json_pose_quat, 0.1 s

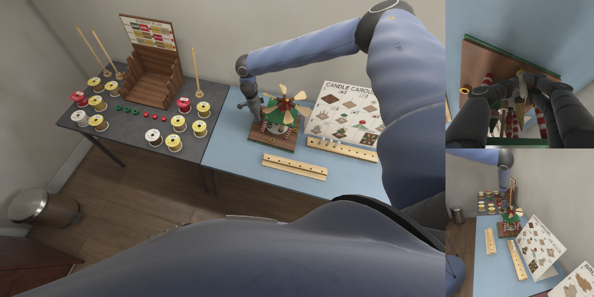R 770 -296 80, 7 -34 -94, 99 -5 10, 2, tips 0 -12 177, 15 14 178, -15 10 178. Base. Camera 124 -14 930, 48 -6 -88, -12 -99 0
{"arm": {"position": [0.770, -0.296, 0.080], "rotation": [0.150, 0.720, 0.672, -0.090], "gripper": 0.002, "thumb": [0.000, -0.012, 0.177], "index": [0.015, 0.014, 0.178], "middle": [-0.015, 0.010, 0.178]}, "base": [0.000, 0.000, 0.000]}

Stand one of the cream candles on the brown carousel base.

{"arm": {"position": [0.771, -0.297, 0.077], "gripper": 0.001, "thumb": [0.000, -0.010, 0.176], "index": [0.015, 0.012, 0.177]}}
